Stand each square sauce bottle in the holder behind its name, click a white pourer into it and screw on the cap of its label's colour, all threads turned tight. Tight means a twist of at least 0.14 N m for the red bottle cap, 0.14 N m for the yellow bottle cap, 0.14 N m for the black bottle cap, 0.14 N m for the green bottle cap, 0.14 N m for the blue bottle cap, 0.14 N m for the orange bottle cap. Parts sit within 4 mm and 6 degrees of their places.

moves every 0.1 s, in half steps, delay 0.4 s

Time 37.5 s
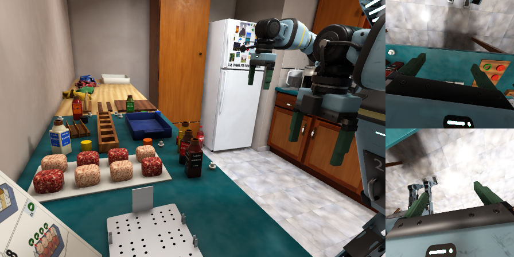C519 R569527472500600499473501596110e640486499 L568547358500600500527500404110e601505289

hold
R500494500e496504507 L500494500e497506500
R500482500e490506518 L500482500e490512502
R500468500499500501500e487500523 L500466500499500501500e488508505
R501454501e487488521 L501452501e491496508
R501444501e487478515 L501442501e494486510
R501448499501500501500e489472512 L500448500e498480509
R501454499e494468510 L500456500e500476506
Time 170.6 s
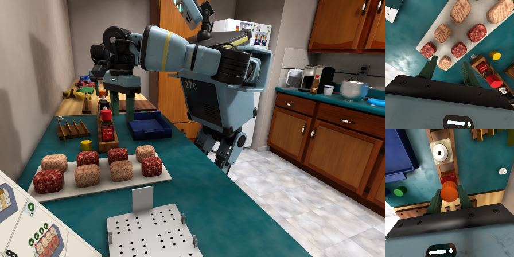C519 R383561538500600501406500466036e402513611 L450551407500600500419500558058e526507408

R497504497497612503500e500498500
R496504499496612504500
R496504499496612504500
R496504499497612503500
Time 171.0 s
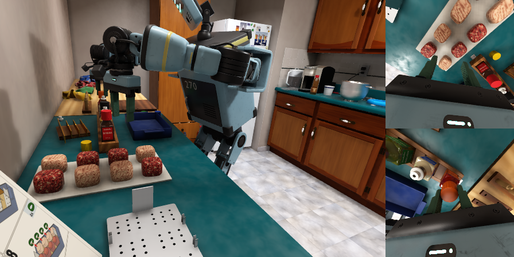C519 R383561538501600501411500546036e401514611 L450551407500600500419500558058e526507408

R497504500497612503500e502496504
R497502500497614503500
R497502500496614502500
R497502500496614502500
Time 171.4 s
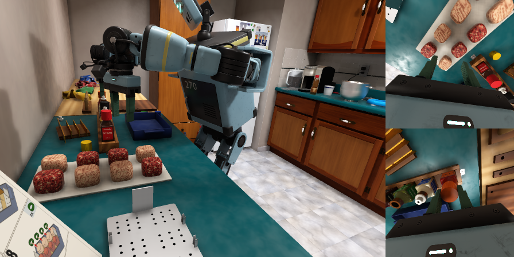C519 R383561538500600500474500596036e401514611 L450551407500600500419500558058e526507408

R499502499497614503500e500498503
R499502499497612503500
R497502497497604503500
R497502500497566503500
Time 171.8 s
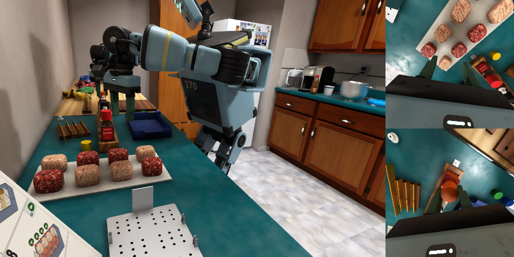C519 R383562538501600501553499585036e402514611 L450551407500600500419500558058e526507408

R497502500497526503500
hold
hold
R499502499500498503512
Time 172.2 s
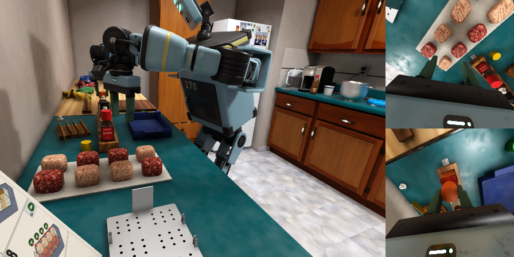C519 R383562538501600501598499520036e401514611 L450551407500600500419500558058e526507408

hold
hold
hold
R500500500499494501500
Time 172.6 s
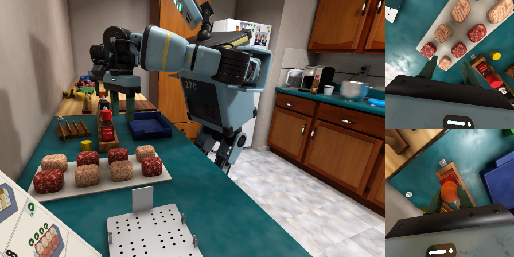C519 R383562538501600500600499508036e401514611 L450551407500600500419500558058e526507408

R499500499500464500500
R499500499501428499500
R500500500501404499500e500494500
R500500500501394499500
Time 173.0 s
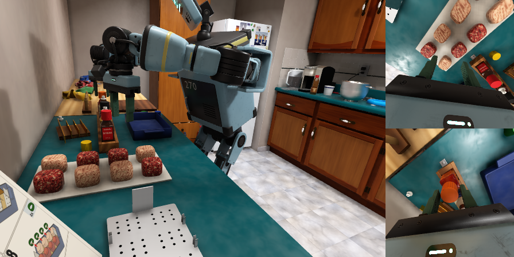C519 R383562538500600501600500509048e401514611 L450551407500600500419500558058e526507408

R500500500503390500500
R500502500503390500500
R500500500501388499500
R500500500501388499500e502494504
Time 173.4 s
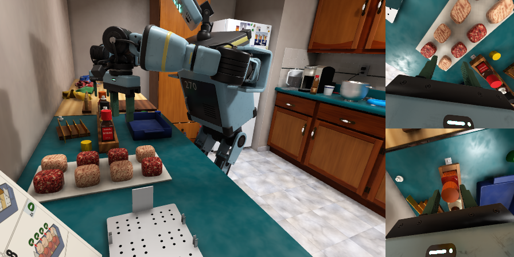C519 R383562538500600500585500552048e401514611 L450551407500600500419500558058e526507408

R500500500503390500500
R500500500503390500500
R501500499503390500500
R499500499501390499500
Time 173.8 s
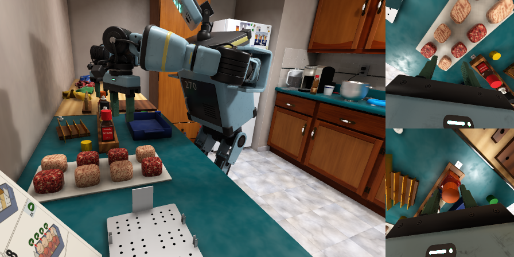C519 R383562538500600500530500595048e401514611 L450551407500600500419500558058e526507408

R500500500501388499500e500496500
R500500500503388500500
R500500500503390500500
R501500499503390500500
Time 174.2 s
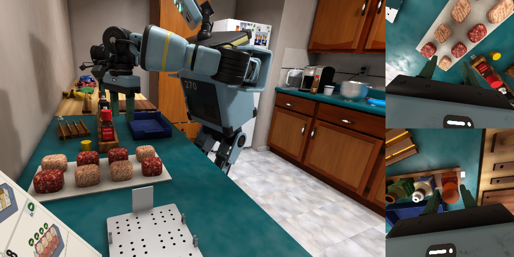C519 R383562538500600500451500587048e402514611 L450551407500600500419500558058e526507408

R500500500503390500500
R501500501503388500500e500496500
R501500501501388499500
R500500500501390499500
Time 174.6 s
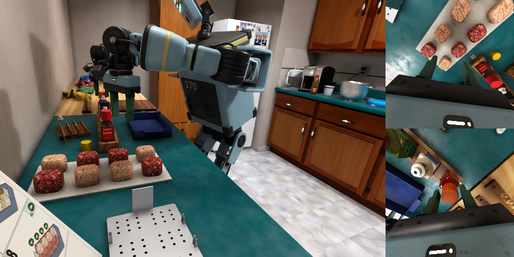C519 R383562537500600500403500523048e402514611 L450551407500600500419500558058e526507408

R500500500503402500500
R500500500503420500484
R500500500500452500500
R500500500500482500500
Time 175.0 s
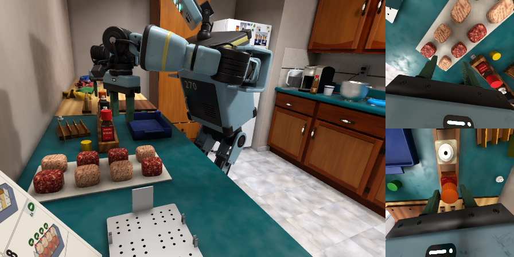C519 R383562538500600500423500436048e402514611 L450551407500600500419500558058e526507408

hold
hold
R500500500500502500494
hold
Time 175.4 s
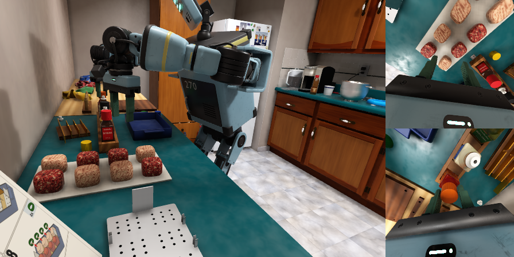C519 R383562538500600500470500405037e402514611 L450551407500600500419500558058e526507408

hold
R500500500500530500500e500492500
R500500500499562501500
R499500499497586500500
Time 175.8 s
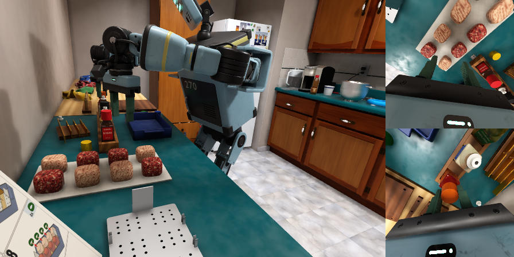C519 R383562538500600500471500404036e402514611 L450551407500600500419500558058e526507408

R499500499497598500500
R499500499497604500500
R500500497496606502500e500496500
R500500497496606502500
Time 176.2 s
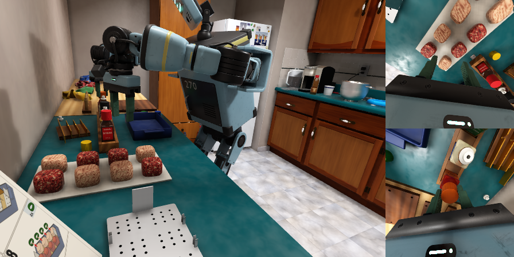C519 R383562538500600500451500413036e402513611 L450551407500600500419500558058e526507408

R499500499496606502500
R499500499496606502500
R499500499497606503500e500496500
R499500499497606503500
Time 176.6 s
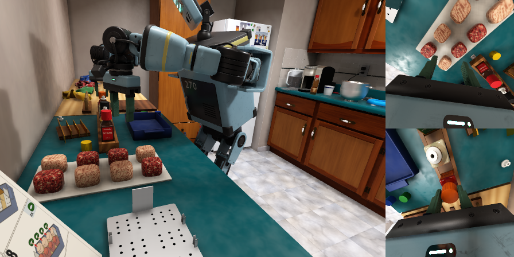C519 R383562538500600501402500479036e402514611 L450551407500600500419500558058e526507408

R499502499497604503500
R497502500497606503500
R497502500497606503500e502496504
R497502500497606503500
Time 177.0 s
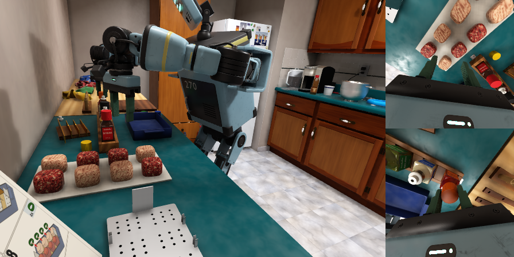C519 R383562538501600501416500554036e401514611 L450551407500600500419500558058e526507408

R499502499497606503500
R499502499497606503500
R499502499497604503500
R500500500497592503500e500496500
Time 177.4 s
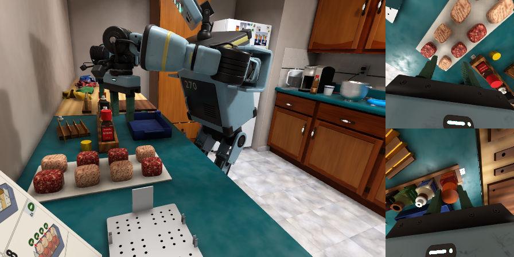C519 R383562538501600501479500598036e401514611 L450551407500600500419500558058e526507408

R499500499497576503500
R499500499497558503500
R497502497496544502500
R497502497496526502500
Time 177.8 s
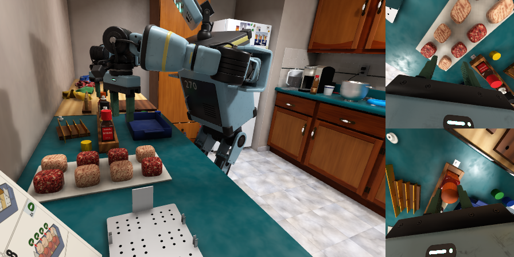C519 R383563538501600501552499585036e401514610 L450551407500600500419500558058e526507408

hold
R498500496
hold
R498500496497498503500
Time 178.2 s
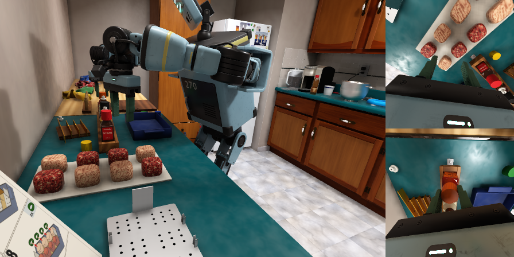C519 R383563538501600501581498559036e401514611 L450551408500600500419500558058e526507408

R498500496497492503500
R498500496499486501512
R497500497499488501500
hold
hold
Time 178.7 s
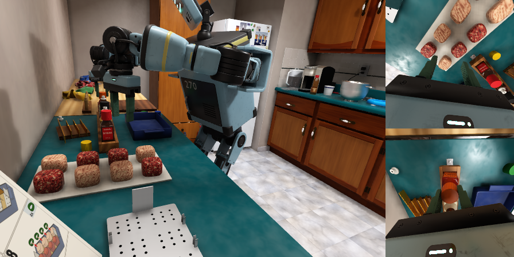C519 R383563538501600501581499559036e402514611 L450551407500600500419500558058e526507408

R501498501
R500482500
R500460500
R499426499
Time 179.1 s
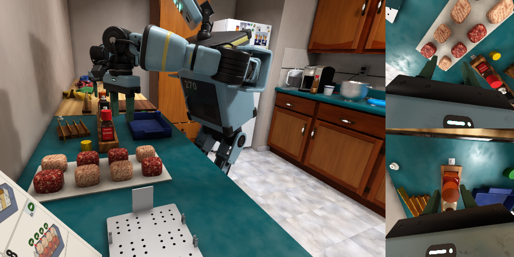C519 R383563538500600501577499564048e401514611 L450551407500600500419500558058e526507408

R491406498500496500500e495466485
R461434489503482503500e491470471
R428486479506464505500
R411534474509444508500
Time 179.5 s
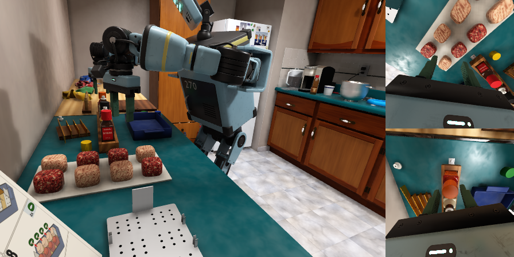C519 R383557538500600500577500564048e401513611 L450551407500600500419500558058e526507408

R409562475509428511486
R409572475509420514500
R411574474505418515500
R411574471502418515500e494520468
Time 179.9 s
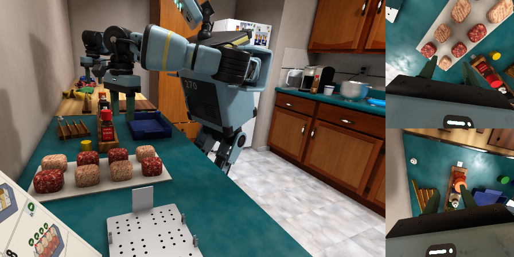C519 R375546535498600501568500574048e400508605 L450551407500600500419500558058e526506408

R411574471502420515500
R413572471499426516500
R422570473498438511500
R444560479498462509500
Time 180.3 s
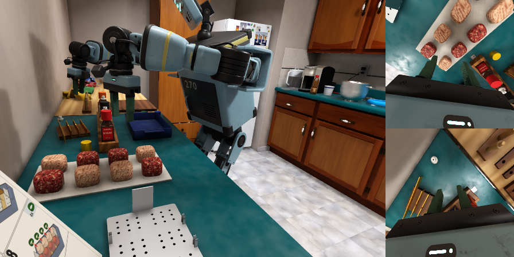C519 R353562529487599501512500599034e398513596 L450551407500600500419500558058e526507408

R468548488499484504500
R486530495
R496518499
R499508499
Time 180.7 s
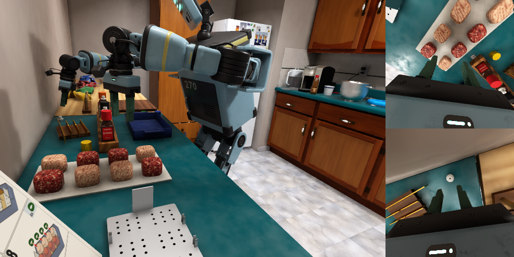C519 R336576524479597492464500593034e397518587 L450551407500600500419500558058e526507408

hold
hold
hold
R499516501500502500500
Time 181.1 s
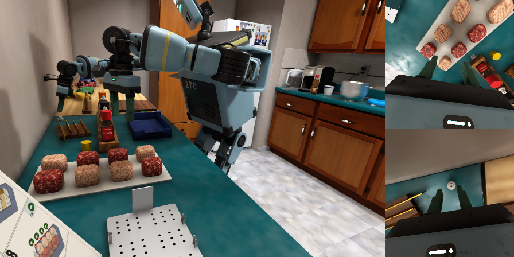C519 R333582523478597491461500592034e397522583 L450551407500600500419500558058e526507408

R497530503500504500500
R499538501
R499536501
R500526500
R500516500500500500474
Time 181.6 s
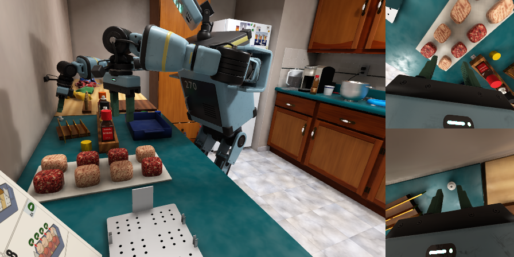C519 R333582523478597490461500592034e397522583 L450551407500600500419500558058e526507408

R499504499500498500500
R500502500500496500500
R501500499
hold
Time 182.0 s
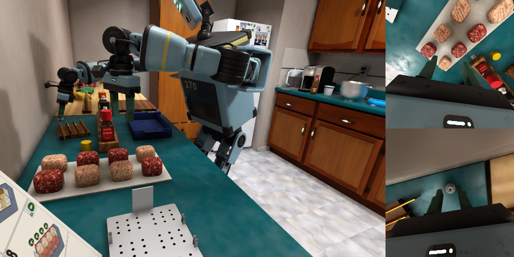C519 R332591523478597491462500593034e398526582 L450551407500600500419500558058e526507408

hold
R500500500500500500494
hold
hold
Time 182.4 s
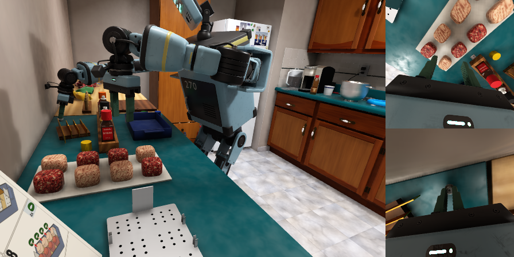C519 R332591523478597491461500592013e398526582 L450551407500600500419500558058e526507408

R501480501
R507460498500498500500e496474513
R532434488500492500500
R563420481500486500500
R589418469500472500500
R606430466501460499500
R614440462501454499500
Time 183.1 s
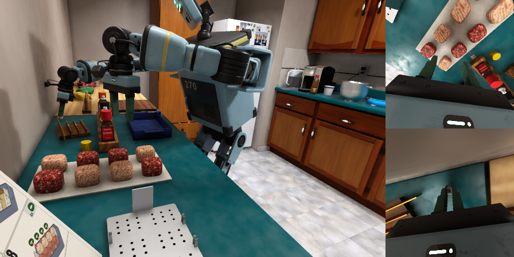C519 R333587523478597490460500592013e397524583 L450551407500600500419500558058e526507408

R618444461501452499500e501476517
R619446459501452499500e500474506
R619446459501452499500
R619448459500454497500
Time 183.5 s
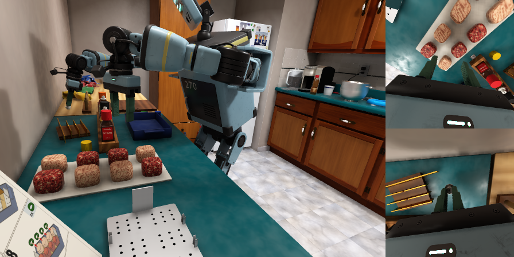C519 R350571517480597486443500582013e397517591 L450551407500600500419500558058e526507408

R615452461499458499500
R596460468500470500500
R575472476501482499500
R543492485e499490483
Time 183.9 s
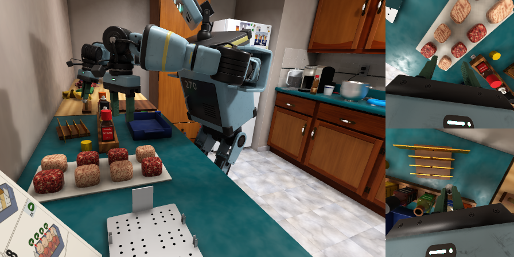C519 R375559508486597481418499558013e397512593 L450551407500600500419500558058e526507408

R519510493
R504514498
R500512500
hold
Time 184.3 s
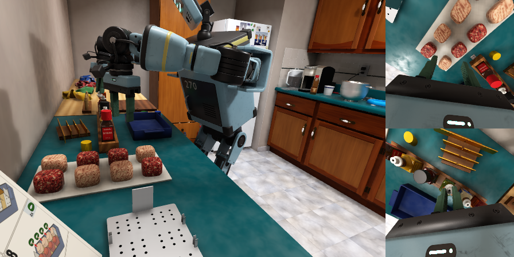C519 R396550502491597478407500538013e397510588 L450551407500600500419500558058e526507408

hold
hold
R503508508
R505514515
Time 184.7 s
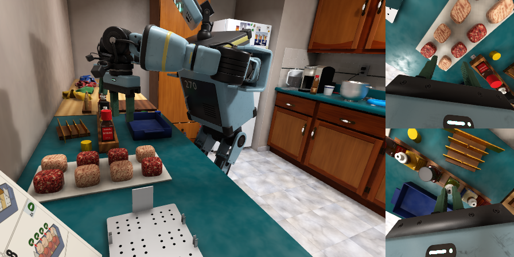C519 R398552501491597478407500537013e397510588 L450551407500600500419500558058e526507408

R504518514
R500518508
R500518503
R500516500
